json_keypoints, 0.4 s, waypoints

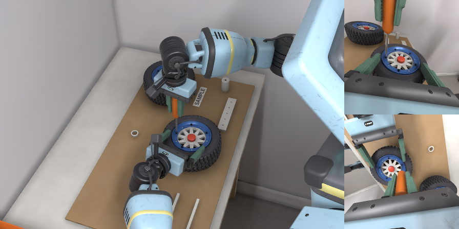R 586 -12 184, 1 1 -100, 99 13 1, 22. L 537 15 98, 10 -96 -27, -99 -10 0, 110. Base. Camera 43 627 1078, 45 -51 -74, -78 -63 -4
{"right": {"points": [585.6, -13.5, 303.6, 565.6, -15.2, 183.4, 607.2, -9.7, 183.8]}, "left": {"points": [525.0, 130.2, 129.8, 472.7, 8.5, 97.6, 601.5, 22.1, 97.5]}, "base": [0.0, 0.0, 0.000]}

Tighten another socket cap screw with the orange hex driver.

{"right": {"points": [585.8, -13.5, 299.6, 570.5, -8.6, 179.6, 602.2, -16.3, 179.6]}, "left": {"points": [524.0, 129.5, 126.2, 471.3, 8.5, 92.1, 600.2, 22.0, 91.1]}, "base": [-0.1, -0.1, 0.000]}
